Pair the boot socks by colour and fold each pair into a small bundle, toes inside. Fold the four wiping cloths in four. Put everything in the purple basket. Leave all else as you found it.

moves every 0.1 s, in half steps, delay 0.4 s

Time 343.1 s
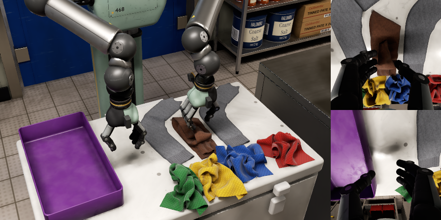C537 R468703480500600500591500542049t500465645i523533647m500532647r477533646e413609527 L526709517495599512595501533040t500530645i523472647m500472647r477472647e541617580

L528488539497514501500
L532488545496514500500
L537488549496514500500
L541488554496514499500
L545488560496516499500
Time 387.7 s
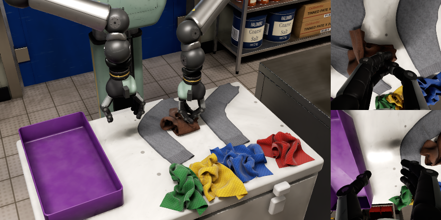C537 R466699509501600500590499543069t500456645i523542647m500543647r477543647e397604529 L521717532500600500598500481000t500506645i523505644m500494649r477505644e557613588

L508480486500492500500
L511480483498492499500
L514478480498492499500t500500501i500491503m500503498r500491503e485492494
L514480480500492500500t500500501e483492494
L509486488t500499500
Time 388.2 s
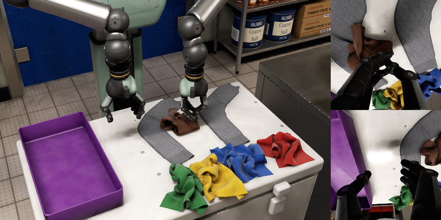C537 R466699509501600500590499543069t500456645i523542647m500543647r477543647e397604529 L522712530500600500599500486000t500506645i523505644m500493649r477505644e557611589

L503494497t500499499m500503498
hold
Lt500498499
Lm500504498
Lt500497499i500500499
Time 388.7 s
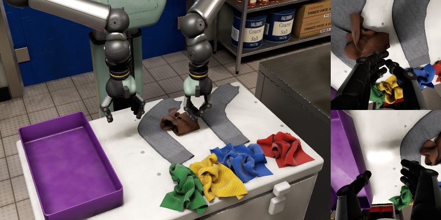C537 R466699509501600500590499543069t500456645i523542647m500543647r477543647e397604529 L525708525500600500600500492000t500507646i523497647m500493649r477497647e554608588

hold
hold
hold
Lr500500499
hold
Li500501500
hold
Lt500497498
hold
Lr500501500
hold
hold
hold
hold
hold
hold
hold
hold
hold
Lm500504498
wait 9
Lm500504498
Lt500498498
hold
Lt500498499
L505498508500500504500t500501499i500498500m500501499r500497500
L515500517500500511500t500511501i500489501m500491500r500488501
L523500519499500513500t500520501i500480501m500483500r500480501
L524502522501500515500t500521501i500479501m500481500r500480501
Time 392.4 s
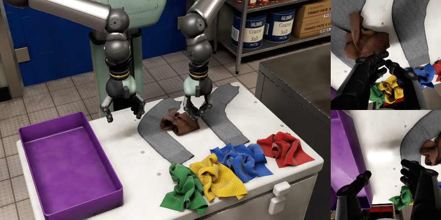C537 R466699509501600500590499543069t500456645i523542647m500543647r477543647e397604529 L525708525500600500600500492000t500506644i523497646m500492647r477497646e554608588

L520502521501500515500t500515500i500485500r500486500
L514502518501500513500m500494500
L512502518501500513500t500503500
L511504515501500515500t500501500
L509506514501500515500
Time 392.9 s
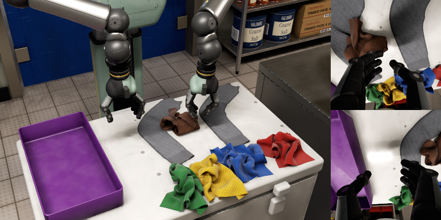C537 R466699509501600500590499543069t500456645i523542647m500543647r477543647e397604529 L529709528490599500599510492029t500524645i523479647m500477647r477479647e564610594

L508506514501500513500t500499500m500501499
L503506514501500513500
L501506513502500516500
L498506512501500515500
L496508509501500515500
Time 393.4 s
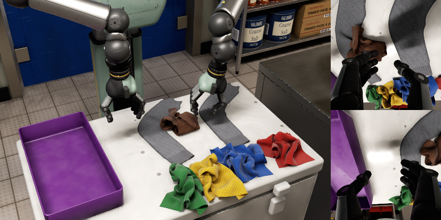C537 R466699509501600500590499543069t500456645i523542647m500543647r477543647e397604529 L532710532478598501597522492037t500528645i523474647m500473647r477474646e571613598

L493512508501500513500
L491514507501500513500
L484518507501500513500
L481522505501500513500
L480522503501500515500
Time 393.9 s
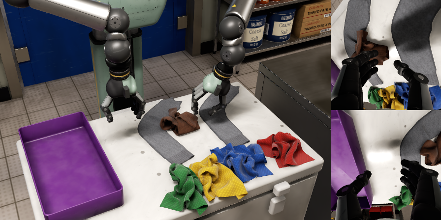C537 R466699509501600500590499543069t500456645i523542647m500543647r477543647e397604529 L532712534465594502593535492036t500528645i523474647m500474646r477474646e576618602

L482520502501500515500
L485520505501500513500
L488516504501500509500
L490512503
L490510503
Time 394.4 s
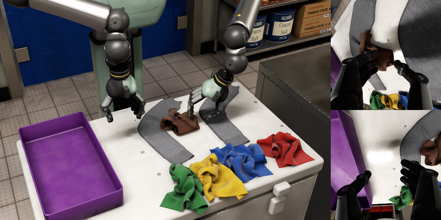C537 R466699509501600500590499543069t500456645i523542647m500543647r477543647e397604529 L527718535452588504587548493036t500528645i523474647m500474646r477474646e579626603

L490508503
L492508503
L495504502
hold
L499500502
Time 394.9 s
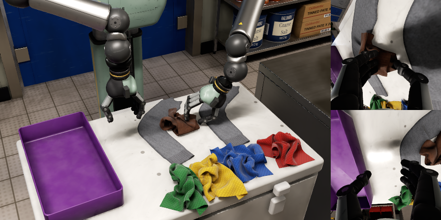C537 R466699509501600500590499543069t500456645i523542647m500543647r477543647e397604529 L524721536447585504585553493036t500528645i523474647m500475646r477474646e579629602

Lr500499500
Lm500499500
hold
Lm500499501
hold
Lt500501500
hold
Lr500500501
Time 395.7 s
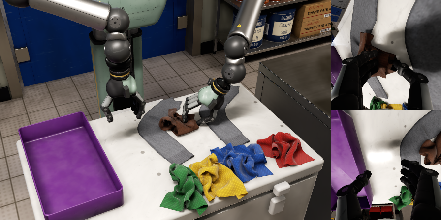C537 R466699509501600500590499543069t500456645i523542647m500543647r477543647e397604529 L523723536447585504585553493037t500528645i523474647m500473647r477474647e578630602

hold
Lm500501500
hold
Lm500501499
hold
Lr500500499
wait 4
Lt500499500i500501500
L497498501t500496500i500504500m500503500r500503500
L497496503t500495500i500505500m500504500r500504500
L497494503t500495500i500505500
Lt500495500i500505500m500504500r500504500
L499496502t500495500i500505500m500504500r500504500
L499496502t500495500i500505500m500504500r500504500
L499494502t500495500i500505500m500504500r500504500
Lt500495500i500505500m500504500r500504500
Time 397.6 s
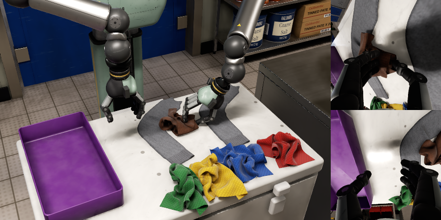C537 R466699509501600500590499543069t500456645i523542647m500543647r477543647e397604529 L523722536447585504585553493029t500524645i523478647m500477646r477477646e578630602

Lt500495500i500505500m500504500r500504500
Lt500495500i500505500m500504500r500504500
Lt500495500i500505500m500504500r500504500
Lt500495500i500505500m500505500r500504500
Lt500495500i500505500m500505500r500504500
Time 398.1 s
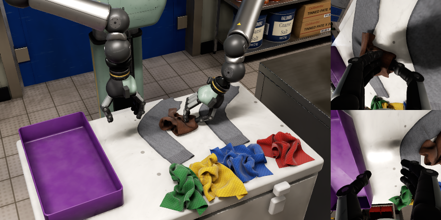C537 R466699509501600500590499543069t500456645i523542647m500543647r477543647e397604529 L523722536448585504585553493018t500518645i523485647m500482646r477482646e578630602

Lt500495500i500505500m500505500r500505500
Lt500495500i500505500m500505500r500505500
Lt500494500i500505500m500506500r500505500
Lt500494499i500505500m500507499r500505500
Lt500493499m500508499r500506500
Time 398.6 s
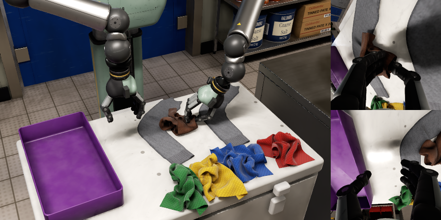C537 R466699509501600500590499543069t500456645i523542647m500543647r477543647e397604529 L523722536448585504585553493007t500512645i523492647m500487647r477487646e578630602

Lt500498498m500504498r500506499
Lr500507499
Lt500494498m500506498r500502499
Lt500490496i500503498m500508497r500503498
Lt500486494i500505497m500510496r500505497
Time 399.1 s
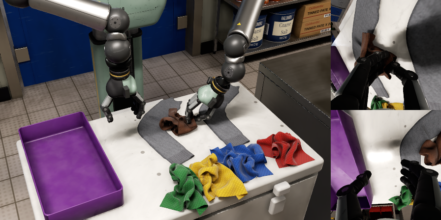C537 R466699509501600500590499543069t500456645i523542647m500543647r477543647e397604529 L523722536447585504585553493003t500509647i523498647m500489649r477492647e578630602

Lt500485493i500506497m500511496r500506497
hold
L499498502m500512496
L499494502
L500488500
L503484499
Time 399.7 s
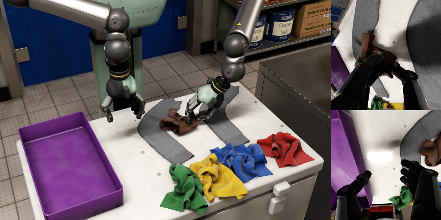C537 R466699509501600500590499543069t500456645i523542647m500543647r477543647e397604529 L523722536447585504585553493002t500508646i523503645m500488648r477496646e578630602

L503482497500502500500
L503482493503508499500
L502482490503514497500
L501482485503518497500
L502482484506520496500
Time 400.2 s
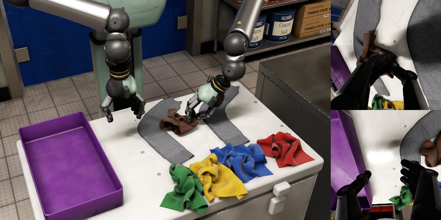C537 R466699509501600500590499543069t500456645i523542647m500543647r477543647e397604529 L523719535447585504585553493002t500507645i523505644m500487649r477497646e578628602

L503480482506520496500
L502478477504520495500
L503480475504520495500
L503480475504518495500
L501488485
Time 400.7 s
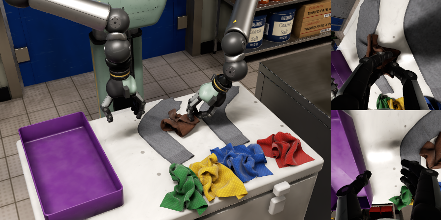C537 R466699509501600500590499543069t500456645i523542647m500543647r477543647e397604529 L524715531451586515584551483002t500506645i523505644m500487649r477498645e566622592

L501494498
L502498505500500500500
hold
hold
hold
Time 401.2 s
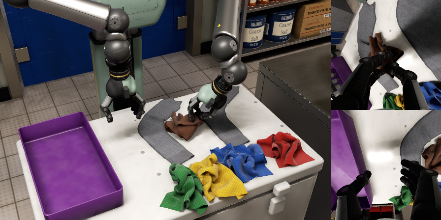C537 R466699509501600500590499543069t500456645i523542647m500543647r477543647e397604529 L525711526456587524583549473001t500506645i523505644m500487649r477498645e552620584

hold
hold
R503500510500484500500t500501500i500499500m500499500r500499500 L501494503499500497500
R503502514500470500500t500504500i500496500m500496500r500496500 L504486501497500497500
R505502515499466502500t500508500i500492500m500492500r500492500 L504482500497500497500
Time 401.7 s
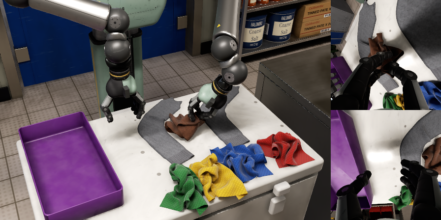C537 R466699509501600500590499543069t500456645i523542647m500543647r477543647e397604529 L525711526456587524583549473001t500506645i523505644m500487649r477498645e552619584

R505502515499464502500t500511500i500490500m500490500r500490500 L504482500498500495500
R506502517500464500500t500512500i500488500m500489500r500488500 L505482498498500495500
R506502517500464500500t500512500i500489500m500489500r500489500 L505482498498500495500
R506502517500464500500t500504500i500498500m500498500r500498500e514490503 L505484498497500497500
R506502517500464500500i500499500m500499500r500499500 L505484498497500497500
